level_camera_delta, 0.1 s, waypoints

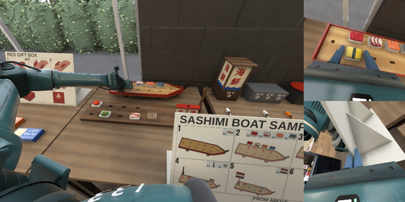R 446 311 81, -88 44 -18, 8 51 85, 3. L -161 382 609, 8 62 78, 100 0 -10, 59. Base. Head 20 40. Camera 1218, 0 64 77, 100 0 0

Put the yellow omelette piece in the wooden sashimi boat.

R500499499501499499498 L500470497501499500499 B500500500 E496499
